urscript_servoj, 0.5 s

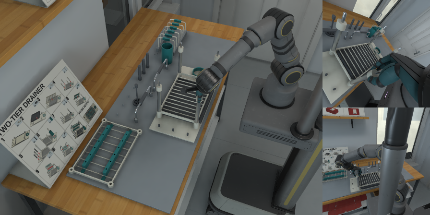R joints -34 19 21 98 -34 90 137, 351 226 200, 0 2 -100, 28 -96 -2, 17, tips 13 24 104, 20 53 105, 5 54 105. Torso joints 576. Base. Camera 158 1127 1141, 25 -63 -74, -93 -36 0
servoj([-0.5883, 0.3260, 0.3747, 1.7184, -0.5913, 1.5662, 2.3983])
rq_move(202)
set_thumb([0.013, 0.024, 0.104])
set_index([0.020, 0.053, 0.105])
set_middle([0.005, 0.054, 0.105])
set_torso([0.576])
set_base([0.000, 0.000, 0.0000])

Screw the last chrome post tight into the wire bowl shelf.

servoj([-0.6077, 0.4559, 0.3016, 1.5290, -0.4284, 1.7524, 2.6877])
rq_move(180)
set_thumb([0.013, 0.021, 0.104])
set_index([0.021, 0.058, 0.105])
set_middle([0.005, 0.058, 0.105])
set_base([0.000, 0.000, 0.0001])
